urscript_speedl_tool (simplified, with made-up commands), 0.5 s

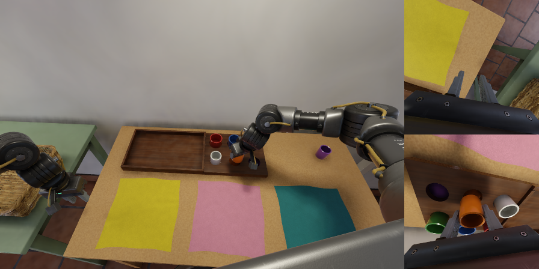R 159 682 459, -11 95 29, -93 1 -37, 50. L -437 654 248, 0 100 0, -99 0 -12, 35. Base. Head -12 50. Camera 1545, 0 77 64, 100 0 0

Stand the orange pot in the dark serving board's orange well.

right: speedl(in_tool([0.002, 0.009, 0.018, -0.01, 0.00, -0.01]), a=5)
right: rq_move(163)
left: speedl(in_tool([0.000, 0.000, 0.000, 0.00, 0.00, 0.00]), a=5)
left: rq_move(174)
set_base([0.000, 0.000, 0.000])
set_head([0.00, 0.00])
